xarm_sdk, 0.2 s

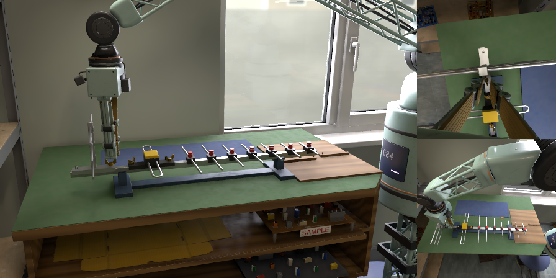R 1042 -57 923, 0 0 -100, -23 -97 0, 22. Base. Camera 1041 1078 1293, -23 -93 -29, -97 24 0
arm.set_servo_cartesian([1042.5, -56.5, 923.2, 179.9, 0.0, -13.1])
arm.set_gripper_position(106)
base.move(0.0, 0.0, 0.0)

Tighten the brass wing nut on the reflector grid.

arm.set_servo_cartesian([1042.5, -56.5, 923.2, 179.9, 0.0, 7.9])
base.move(0.1, 0.1, 0.0)
